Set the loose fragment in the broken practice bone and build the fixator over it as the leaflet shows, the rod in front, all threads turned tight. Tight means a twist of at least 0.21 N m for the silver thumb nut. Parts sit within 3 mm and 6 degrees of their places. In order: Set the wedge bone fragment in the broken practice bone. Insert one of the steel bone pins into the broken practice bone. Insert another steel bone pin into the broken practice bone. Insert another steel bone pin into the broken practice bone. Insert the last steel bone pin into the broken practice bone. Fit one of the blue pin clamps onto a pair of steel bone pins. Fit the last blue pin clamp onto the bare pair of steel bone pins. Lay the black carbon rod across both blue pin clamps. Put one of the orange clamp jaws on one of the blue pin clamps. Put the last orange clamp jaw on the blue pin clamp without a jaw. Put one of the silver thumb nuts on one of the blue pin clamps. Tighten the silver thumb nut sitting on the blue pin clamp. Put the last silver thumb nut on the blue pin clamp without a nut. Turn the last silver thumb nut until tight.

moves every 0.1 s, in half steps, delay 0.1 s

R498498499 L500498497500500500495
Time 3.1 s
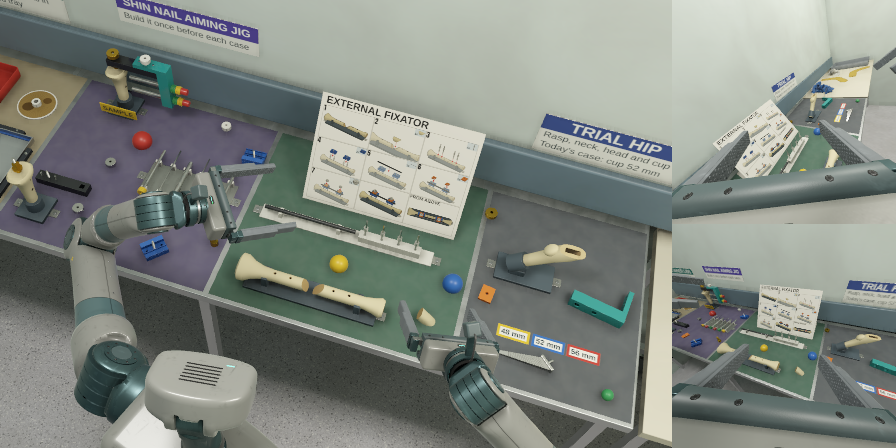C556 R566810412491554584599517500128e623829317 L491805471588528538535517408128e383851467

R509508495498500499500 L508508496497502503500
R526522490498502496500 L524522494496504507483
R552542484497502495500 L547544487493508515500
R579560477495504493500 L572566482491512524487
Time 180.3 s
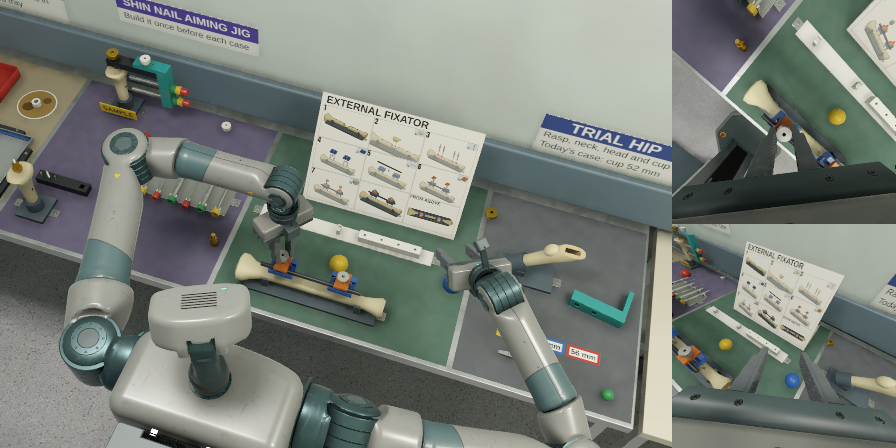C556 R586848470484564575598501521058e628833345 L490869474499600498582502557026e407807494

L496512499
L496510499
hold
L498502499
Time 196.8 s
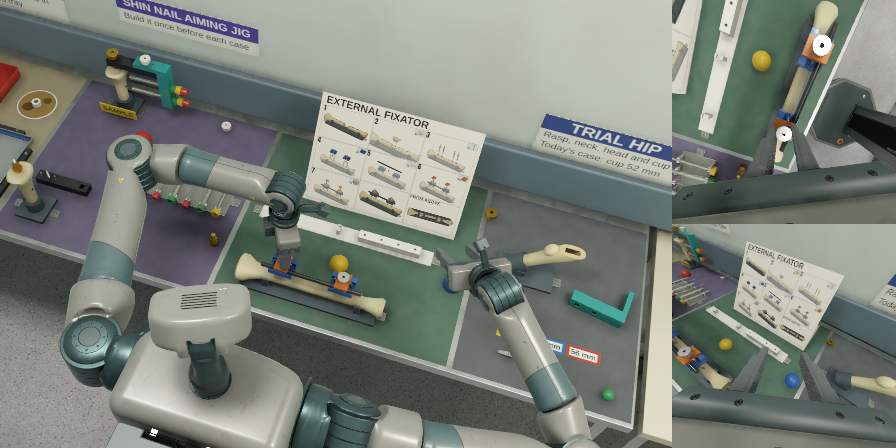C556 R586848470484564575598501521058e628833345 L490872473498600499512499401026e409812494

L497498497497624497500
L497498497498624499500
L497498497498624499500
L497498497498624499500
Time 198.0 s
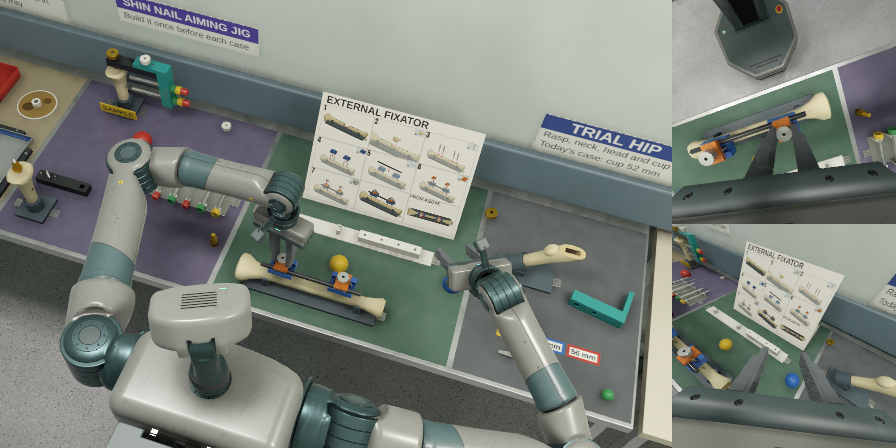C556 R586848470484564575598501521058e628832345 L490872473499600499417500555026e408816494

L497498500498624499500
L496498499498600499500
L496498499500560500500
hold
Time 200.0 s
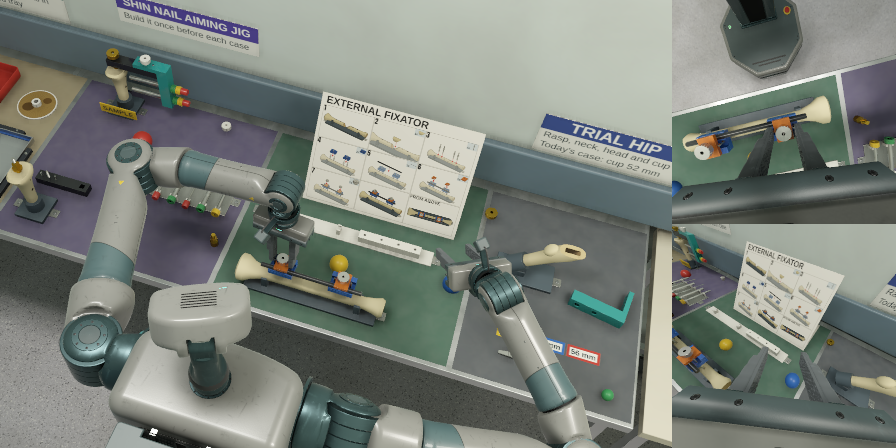C556 R586848470484564575598501521058e628832345 L490872473498600498405499530038e409815494

L497498497503378503500
L498498499502378501500
L498498499502376501500
L497498500502376501500
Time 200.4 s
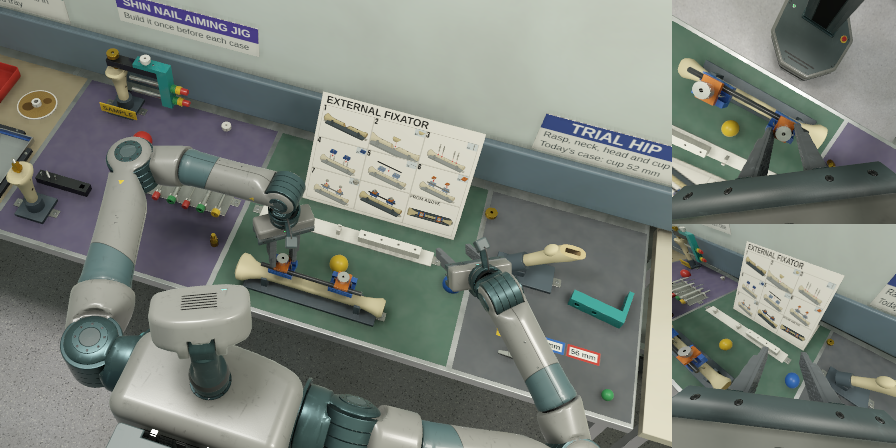C556 R586848470484564575598500521058e628833345 L490872473498600498410498456038e409814494

L496498499503376503500
L496498499503376503500
L498498499503376500500
L498498499503378500500
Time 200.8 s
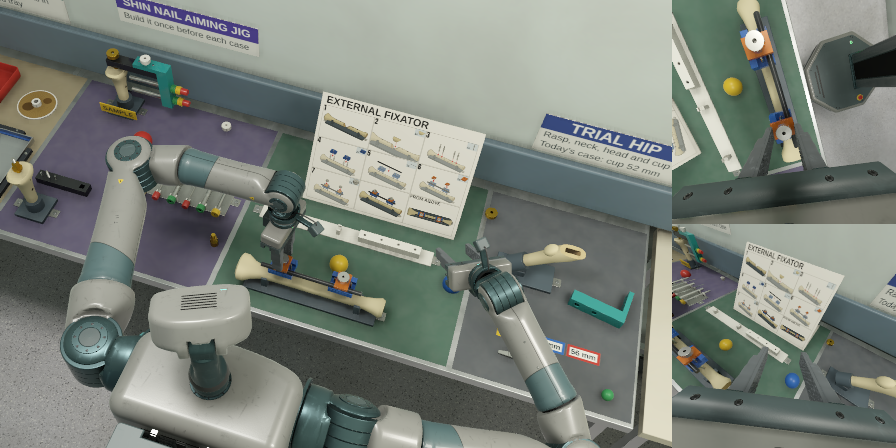C556 R586848470484564575598501521058e628833345 L489872473498600498475498403038e408813494

L498498499502378501500
L497498497502378501500
L498498499502376501500
L498500499503376503500
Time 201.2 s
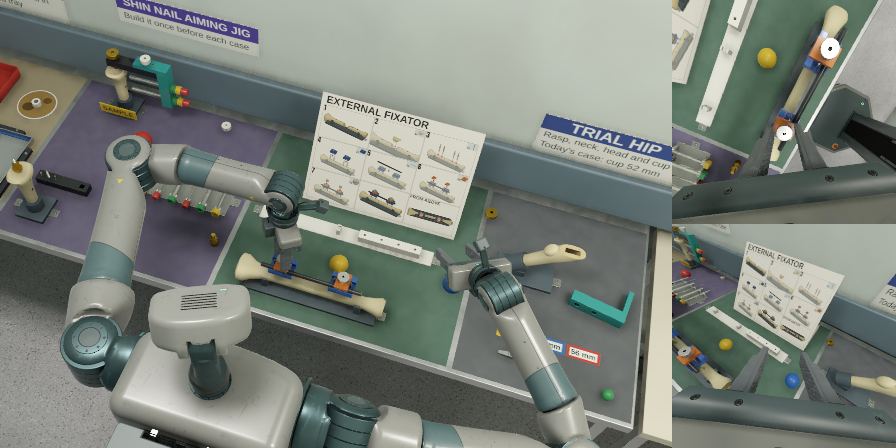C556 R586848470484564575598501521058e628833345 L490872473498600498540499408038e408813494

L498500499503376503500
L497500497503376503500e503486500
L497498497502376501500
L497498497502376501500
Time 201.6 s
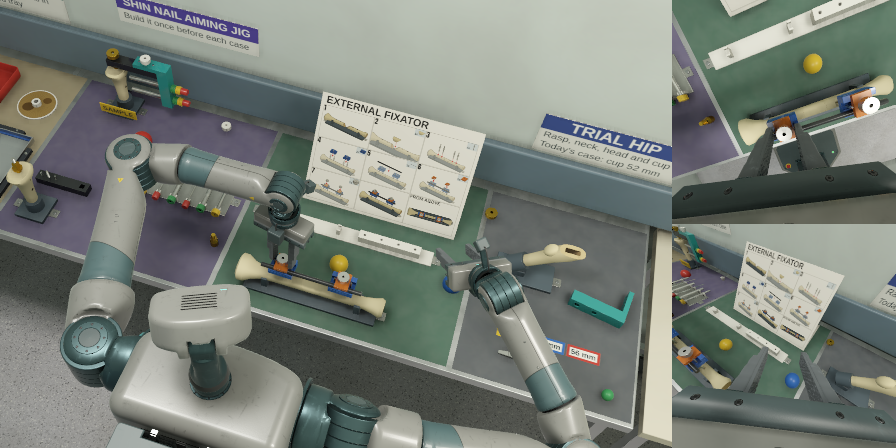C556 R586848470484564575598501521058e628833345 L490872473498600499592501461038e408811494

L498498499502380501500
L498498499502412501500
L498498499502452501500
hold
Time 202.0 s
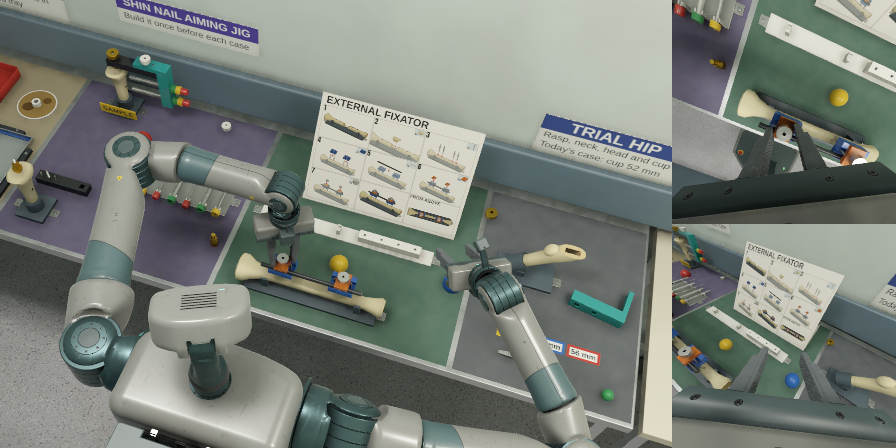C556 R586848470484564575598501521058e628833345 L490872473498600498595502530038e408810494

hold
hold
L496498499500500500462
hold
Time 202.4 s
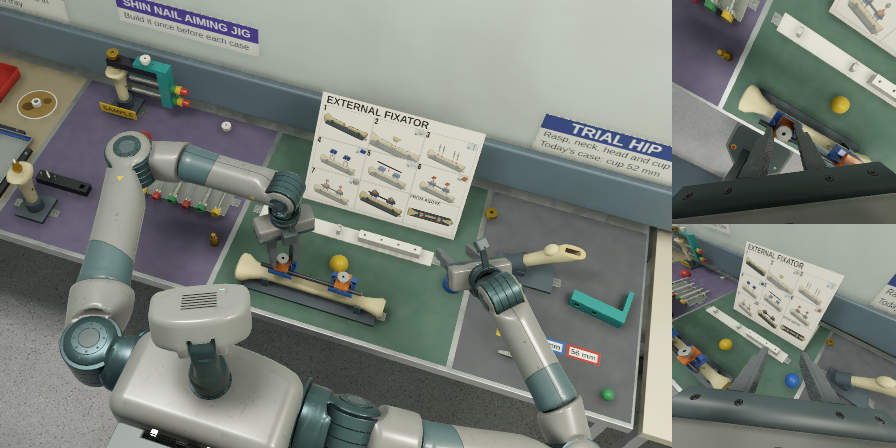C556 R586848470484564575598501521058e628833345 L490872473498600499593502537038e408809494

hold
hold
L498498499500504500500
L498498499498534499500
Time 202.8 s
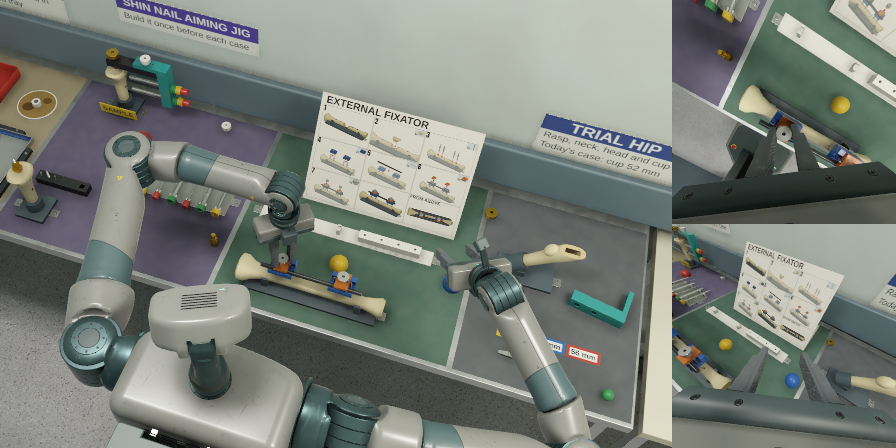C556 R586848470484564575598501521058e628833345 L489872473498600498593502537027e408809494

L498498499498574499500
L498498499500606497500
L498498499498618496500
L497498497497620497500
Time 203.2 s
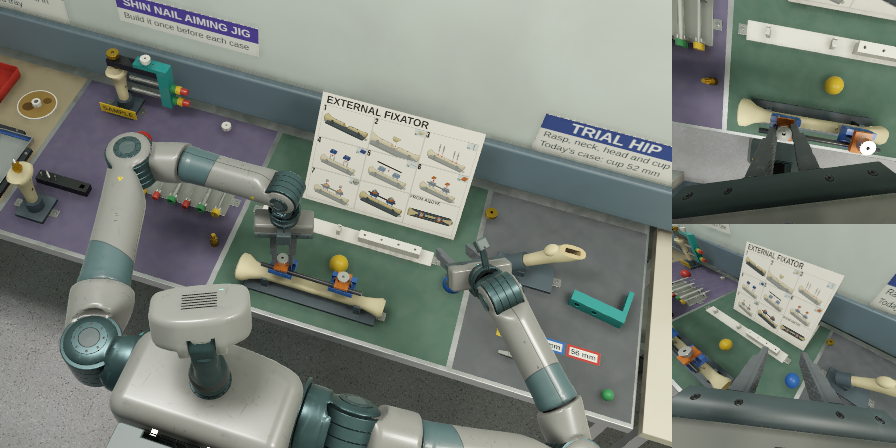C556 R586848470484564575598501521058e628833345 L490872473498600499600502493027e408810494

L497498497497620497500
L497498497497622497500
L497498497497622497500e500502500
L498498499498622499500
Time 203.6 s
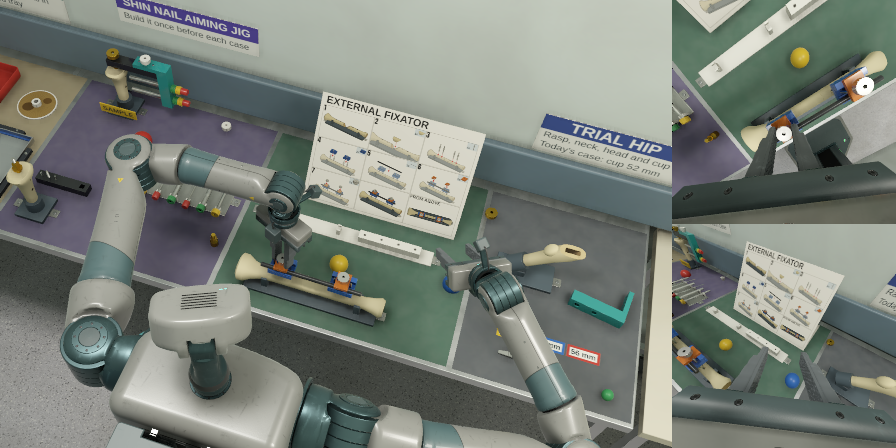C556 R586848470484564575598501521058e628833345 L490872473498600498568500427027e408812494

L497498500500620497500
L496498499498620499500
L496498499497622497500
L497498497497622497500
